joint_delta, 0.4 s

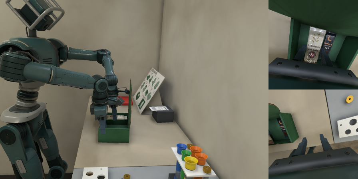R joints 101 63 -114 103 -82 66 -148, 460 -291 992, 7 17 -98, 10 -98 -17, 45. L joints 88 11 -108 87 -98 71 -96, 474 4 934, 13 1 -99, 10 -99 0, 47. Torso joints 474. Base. Camera 617 -1210 1403, -3 97 -24, 100 5 5

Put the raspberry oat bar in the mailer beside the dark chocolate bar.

L438481467450453448498497 B500500500
